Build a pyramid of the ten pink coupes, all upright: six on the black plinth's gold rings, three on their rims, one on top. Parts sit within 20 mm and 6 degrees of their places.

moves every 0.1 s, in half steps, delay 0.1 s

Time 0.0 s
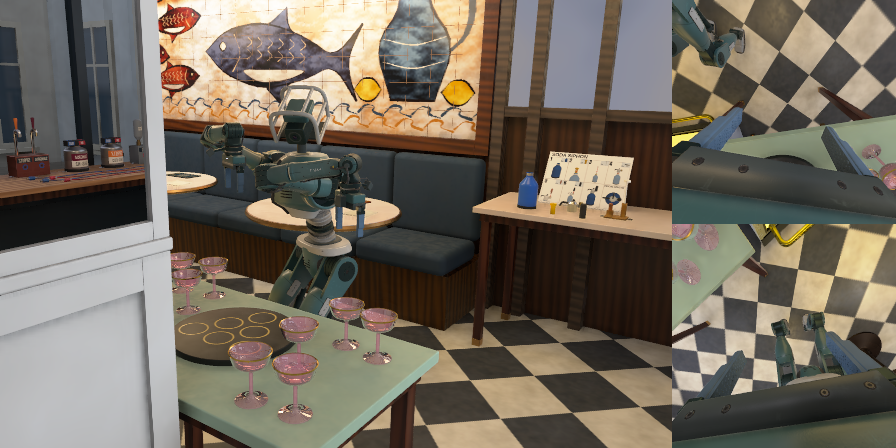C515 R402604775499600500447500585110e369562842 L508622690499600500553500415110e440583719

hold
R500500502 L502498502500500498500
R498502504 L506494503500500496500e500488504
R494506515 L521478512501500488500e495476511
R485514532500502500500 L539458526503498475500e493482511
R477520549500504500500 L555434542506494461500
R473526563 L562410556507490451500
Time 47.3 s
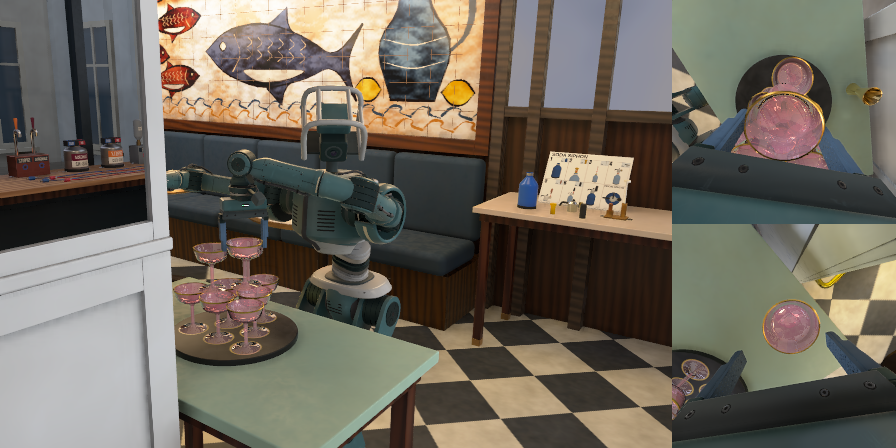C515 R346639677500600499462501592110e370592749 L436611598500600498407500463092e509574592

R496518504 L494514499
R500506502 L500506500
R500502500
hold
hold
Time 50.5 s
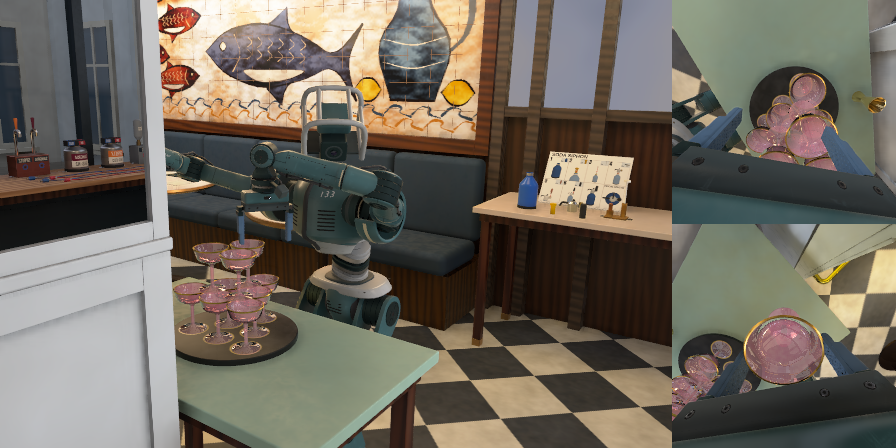C515 R356608670500600499464500593094e371579739 L454605596499600499407499463110e527570589

R593452428e526436441 L581498485
R593452426e529442434 L581498485
R591452426e532452428 L579498485e577508508
R591454426e536460424 L575500484e576504514
R591452428e551450428 L569504486e568510513
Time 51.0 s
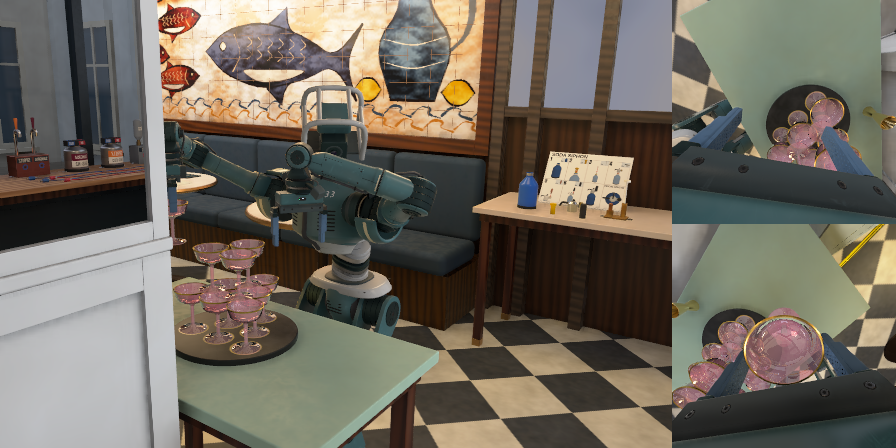C515 R383593648500600500463500593094e380562717 L478605591499600499407499463110e552573590

R593452428e559448427 L555508490
R593452426e564458423 L539510492
R591454426e568468420 L522508496
R591454428 L508506497
R591454430
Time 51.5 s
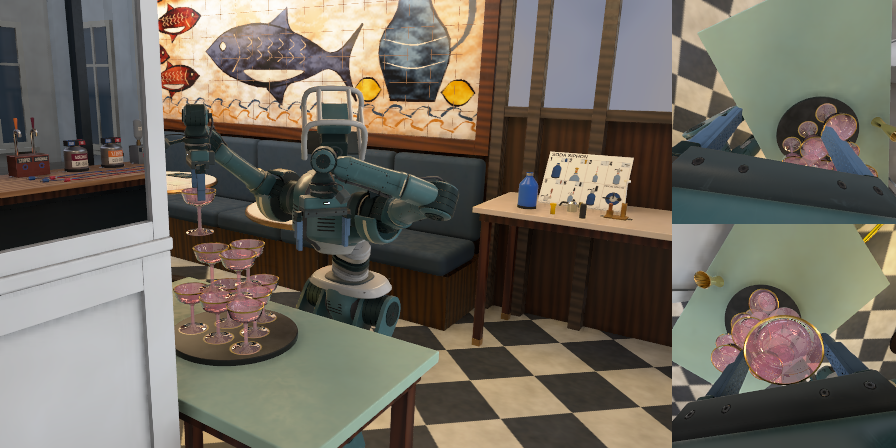C515 R408581629500600500464500593094e398551696 L489607589500600499407499463110e561576592

R587462432
R572486442
R555514454
R533538474
R517548488
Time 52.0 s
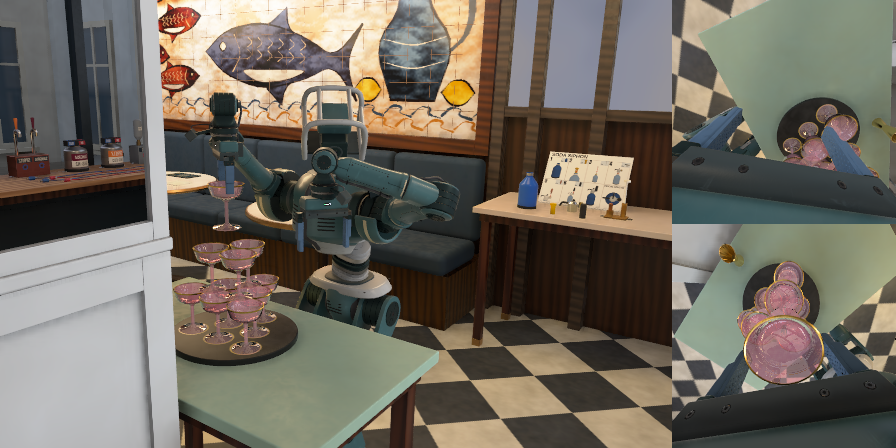C515 R426576615500600500463500593094e414551682 L489607589500600499407500463110e560576591

R504536498
R500520500
hold
hold
hold
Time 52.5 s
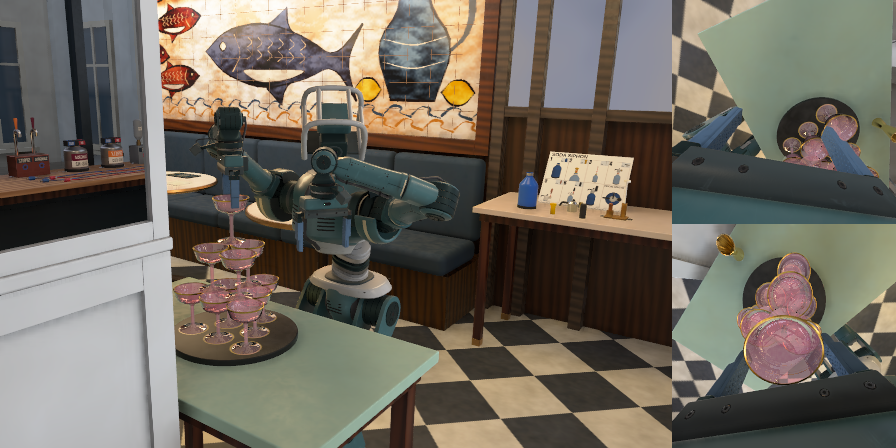C515 R429584613500600499463500593094e411554682 L489607589500600499407500463110e560576591

R498508500
R500516500
R500520500
R500520500e495500507
R500516500
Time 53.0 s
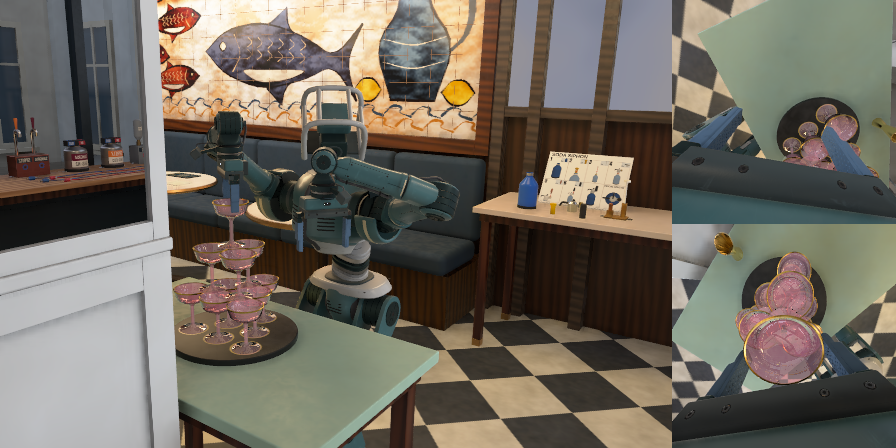C515 R428587613500600499463500593094e410554682 L489607589500600499407500463110e560576591

R500508500500500500516
R500504500
hold
hold
hold
R500496500
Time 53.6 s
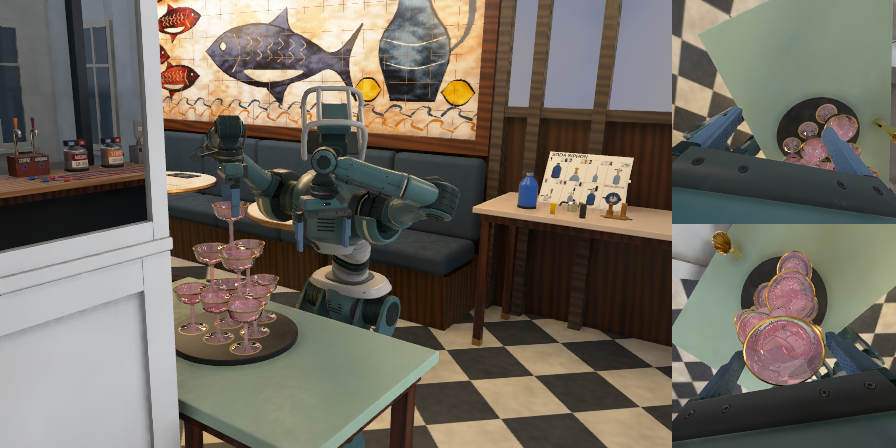C515 R428589613500600499463500593110e409554683 L489607589500600499407500463110e560576591

R500488502
R500468504
R497450510
R493444531
R490448555
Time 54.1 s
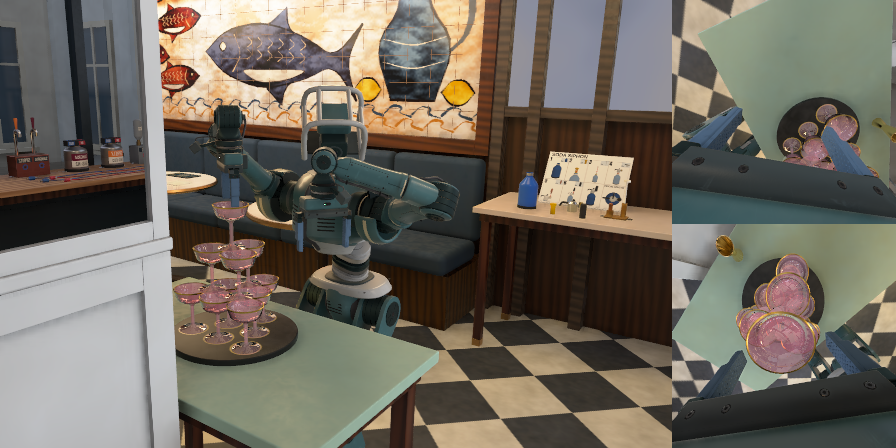C515 R428580616500600500463500593110e411551685 L489607589500600499407500463110e560576591

R481464583 L500500502
R477482603
R476492615e435486604
R476496617e443490609
R476500615e460488613
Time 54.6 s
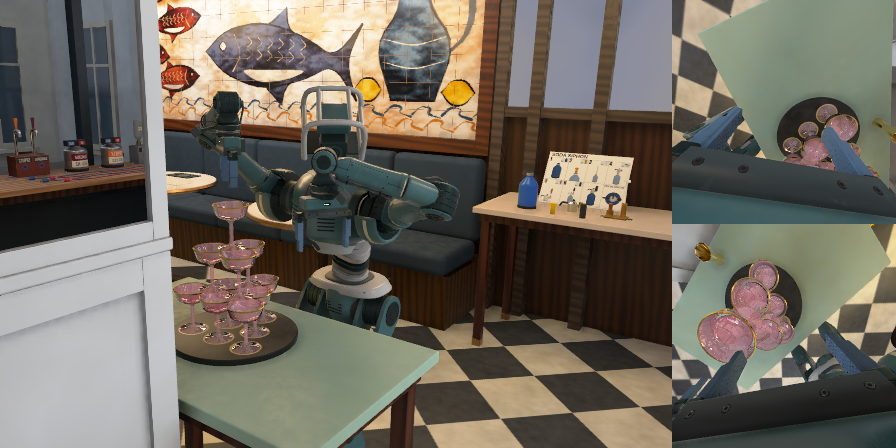C515 R423575640499600499463501593110e399547702 L489607589500600499407500463110e561576591

R477504607e469496604
R483506588
R489510564
R494510535
R496506515
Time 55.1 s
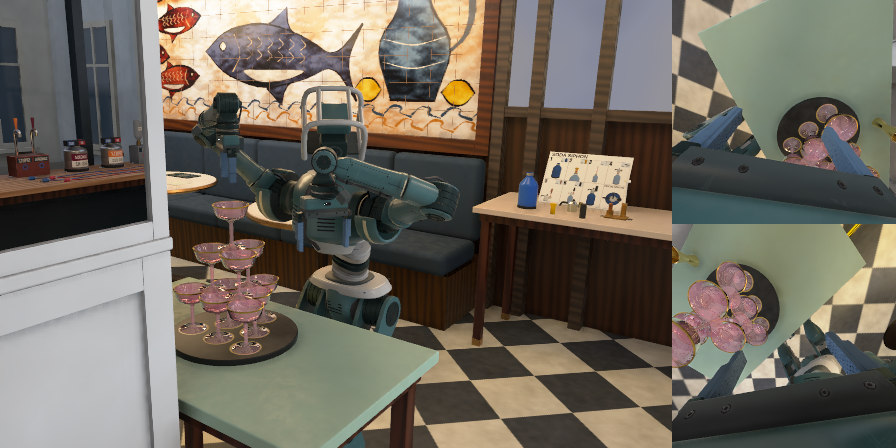C515 R418576663499600499463501593110e390547726 L489607589500600499407500463110e561576591

hold
hold
hold
hold
hold
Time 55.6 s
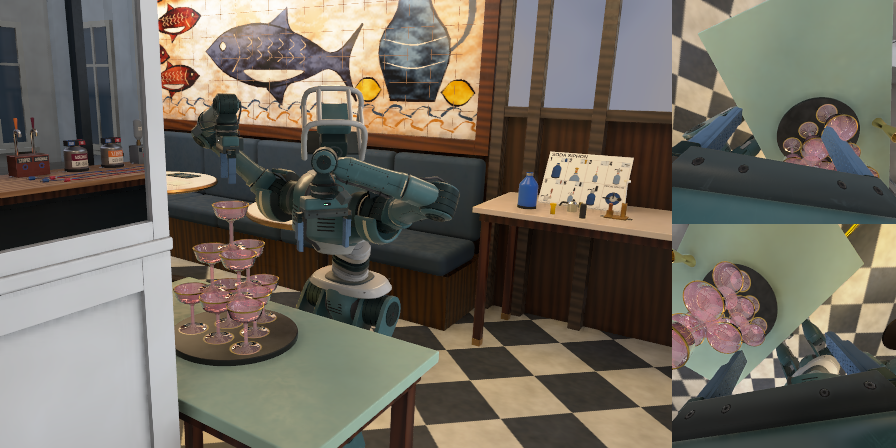C515 R418577664500600499463500593110e389548728 L489607589500600499407500463110e561576591

hold
hold
hold
hold
hold
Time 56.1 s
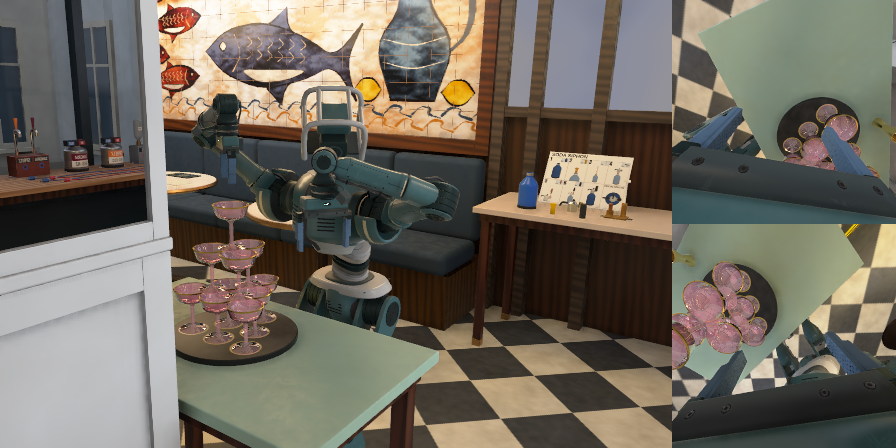C515 R418577664500600499463500593110e389548728 L489607589500600499407500463110e560576591

done
